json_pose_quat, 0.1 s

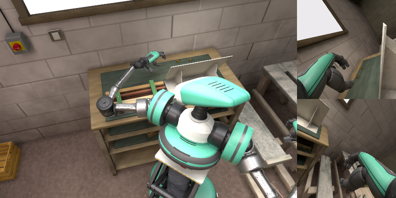R 370 -421 139, 38 14 -91, 86 31 41, 38, tips 15 20 124, 24 73 125, 7 73 125, -10 40 66, -21 39 59. L 446 428 208, 62 -20 -76, -74 16 -65, 42, tips 15 -19 124, 24 -75 125, 6 -75 125, -10 -40 66, -22 -39 60. Base. Camera -538 -149 1141, 53 38 -76, 54 -84 -4
{"right": {"position": [0.370, -0.421, 0.139], "rotation": [0.120, 0.560, 0.802, 0.172], "gripper": 0.038, "thumb": [0.015, 0.020, 0.124], "index": [0.024, 0.073, 0.125], "middle": [0.007, 0.073, 0.125], "ring": [-0.010, 0.040, 0.066], "little": [-0.021, 0.039, 0.059]}, "left": {"position": [0.446, 0.428, 0.208], "rotation": [0.192, -0.582, 0.735, -0.290], "gripper": 0.042, "thumb": [0.015, -0.019, 0.124], "index": [0.024, -0.075, 0.125], "middle": [0.006, -0.075, 0.125], "ring": [-0.010, -0.040, 0.066], "little": [-0.022, -0.039, 0.060]}, "base": [0.000, 0.000, 0.000]}

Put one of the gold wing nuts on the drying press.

{"right": {"index": [0.023, 0.074, 0.125]}, "left": {"position": [0.486, 0.443, 0.186], "rotation": [0.138, -0.629, 0.722, -0.252], "thumb": [0.015, -0.018, 0.124], "index": [0.024, -0.076, 0.125], "ring": [-0.010, -0.041, 0.066], "little": [-0.021, -0.039, 0.060]}}
